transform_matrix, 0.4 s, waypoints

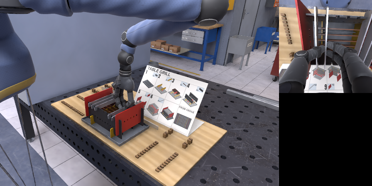R 511 -362 160, -2 3 -100, 37 93 2, 0, tips 0 -11 177, 15 11 178, -15 12 178. Base. Camera -388 -810 725, 83 34 -44, 38 -92 2
matrix: -0.930 0.366 -0.016 0.511 0.366 0.930 0.030 -0.362 0.026 0.022 -0.999 0.160; gripper: 0.000; thumb: 0.000 -0.011 0.177; index: 0.015 0.011 0.178; middle: -0.015 0.012 0.178
base: 0.000 0.000 0.000

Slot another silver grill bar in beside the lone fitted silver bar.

matrix: -0.941 0.337 -0.018 0.518 0.337 0.941 0.031 -0.353 0.027 0.023 -0.999 0.187; gripper: 0.010; thumb: 0.000 -0.016 0.177; index: 0.015 0.016 0.178; middle: -0.015 0.016 0.178
